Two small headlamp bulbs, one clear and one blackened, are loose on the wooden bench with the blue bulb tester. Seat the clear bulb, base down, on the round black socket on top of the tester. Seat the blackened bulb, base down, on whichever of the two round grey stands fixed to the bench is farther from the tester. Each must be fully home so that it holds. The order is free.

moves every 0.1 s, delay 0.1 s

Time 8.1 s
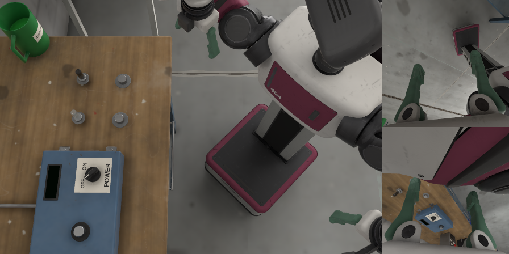C573 R499697369500600500571500430100e476664419 L581697253500600500429500571100e639640267

hold
R500497500 L500498500
R500491500e500491500 L500491500e500491500
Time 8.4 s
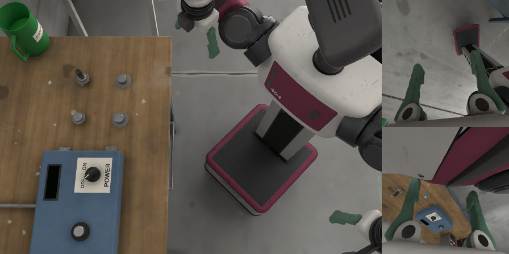C573 R499697369500600500571500430100e476664419 L581697253500600500429500571100e639640267

R500484500e497485498 L500483500e500482499
R500478500e501477501 L500477500e500478500
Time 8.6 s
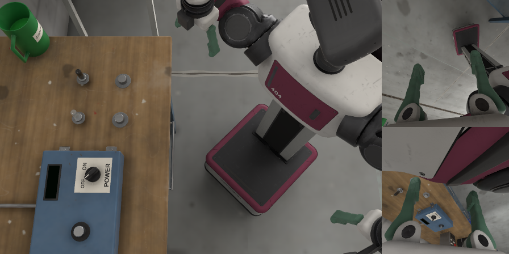C573 R499694369500600500571500429100e476662419 L581694253500600500429500571100e639639267

R500473500e509471505 L500474500e500477502
R501474500e507473504 L500475500e500478502
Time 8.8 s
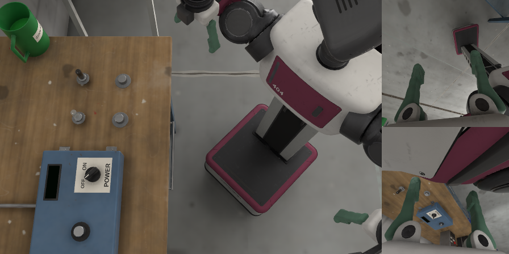C573 R499688369500600500571500430100e476657419 L581688253500600500429500571100e639634267

R501479500e502478501 L501478501e500479501
R500481500e499481500 L500481500e500480500
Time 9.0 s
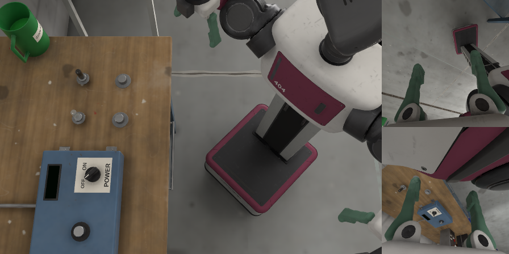C573 R499682369500600500571500430100e478648420 L581682253500600500429500571100e639627267

R499482500e498482499 L500482500e500481499
R499482499e497483499 L500483500e500481499
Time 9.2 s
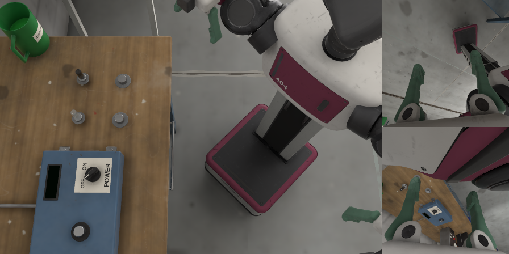C573 R499678369500600500571500430100e478646420 L581679253500600500429500571100e639624267

R500487500e491488495 L500487500e501482497
R501494500e492495496 L500494500
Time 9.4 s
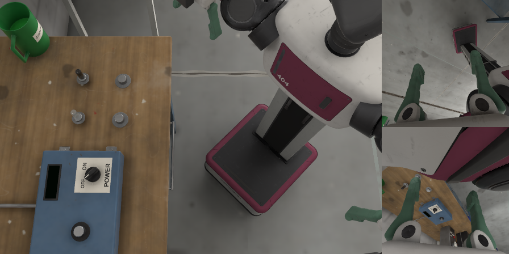C573 R499675369500600500571500429100e478642420 L581675253500600500429500571100e639620267

Re498499499
hold
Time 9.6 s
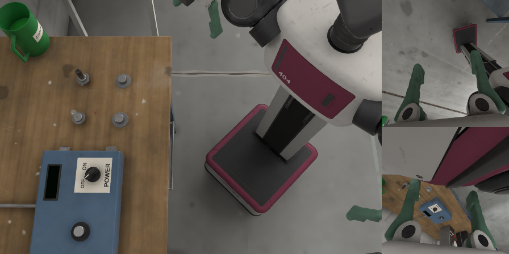C573 R499674369500600500571500430100e475641419 L581674253500600500429500571100e639617266

hold
hold
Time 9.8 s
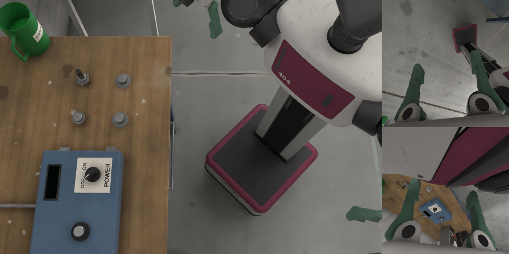C573 R499674369500600500571500430100e476641419 L581674253500600500429500571100e639618266

hold
R499500499500502500500
R497501495498505500500
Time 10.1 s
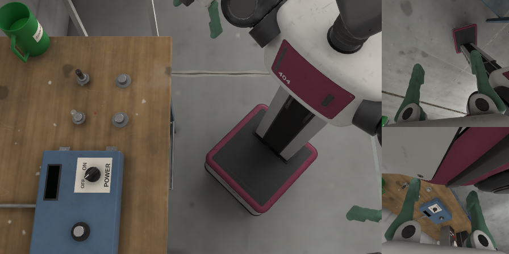C573 R499674369500600500571500430100e476641419 L581674253500600500429500571100e639618266

R494502491497510499500
R491503486495516498500
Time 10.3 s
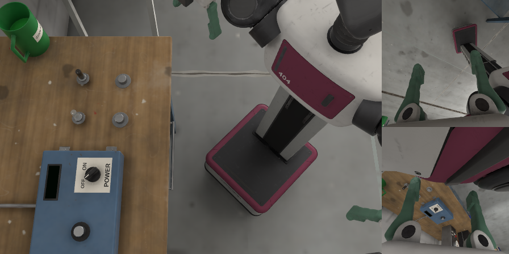C573 R499674368500600499568499427100e476641419 L581674253500600500429500571100e639618266

R487504482494522497500
R483506478493527497500
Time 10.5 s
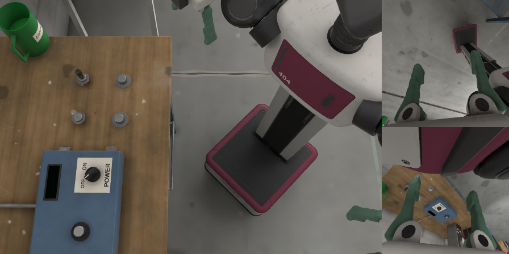C573 R497675365501600496559496420100e475643418 L581674253500600500429500571100e639618266

R479507476492532496500
R475509473491537495500
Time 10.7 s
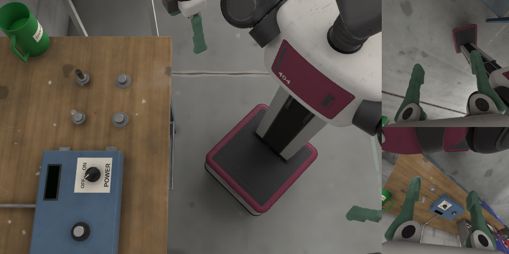C573 R493676360503600491542490410100e474643418 L581674253500600500429500571100e639618266

R470512472490541494500
R464515473490545493500
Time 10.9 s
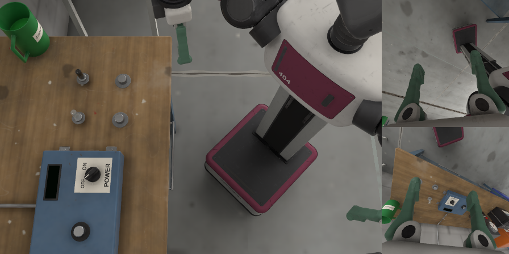C573 R488678355503599483515483403100e473646418 L581674253500600500429500571100e639618266

R459518474490548492500
R455522477490551491500
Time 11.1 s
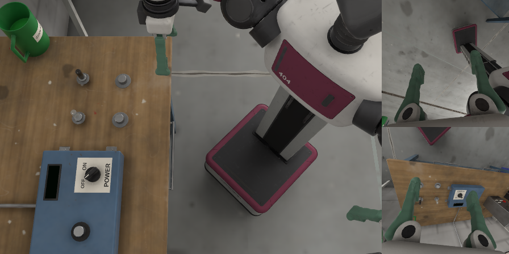C573 R478683348501597474472475407100e471651418 L581674253500600500429500571100e639618266

R451526482490553491500
R448530489490554491500
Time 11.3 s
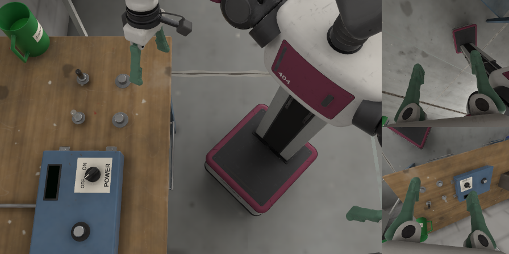C573 R470687344498595469445473421100e470653418 L581674253500600500429500571100e639618266

R447534496490554491500
R448537504491553492500
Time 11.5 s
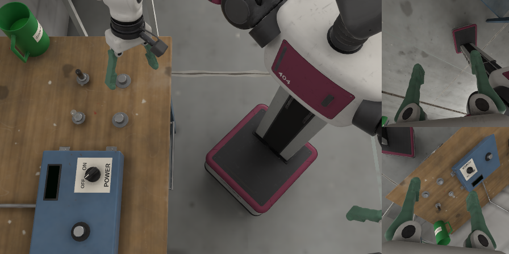C573 R459694342492593464417474451100e470657419 L581674253500600500429500571100e639618266

R449539511491551493500
R452540518491549494500
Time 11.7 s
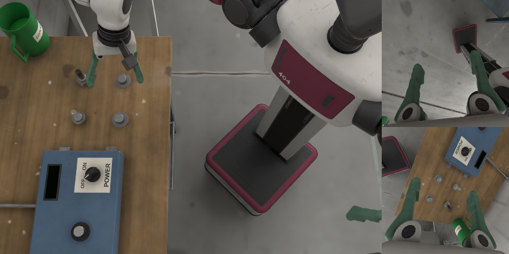C573 R448702343484592463403478489100e470662420 L581674253500600500429500571100e639618266

R457541525492547495500
R462540530492543497500
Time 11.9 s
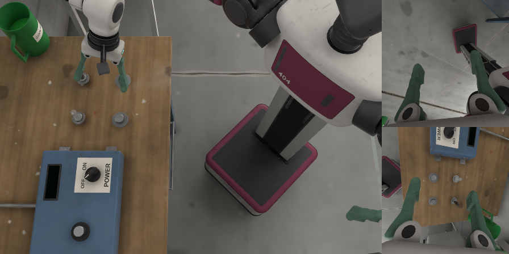C573 R437711346475590465405484527100e471666421 L581674253500600500429500571100e639618266

R467537533493539498500
R473534534494535499500
